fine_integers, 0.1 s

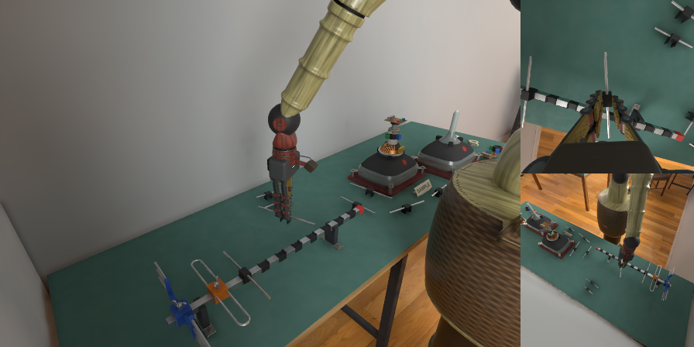R 480 338 908, 1 0 -100, 42 -91 0, 19. Base. Camera -126 794 1432, 75 -47 -47, -55 -83 -5
48047,33812,90833,30677,6669,104,1879,0,0,0

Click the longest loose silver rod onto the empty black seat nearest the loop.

45280,38620,90835,31095,4794,116,900,4,-1,-2
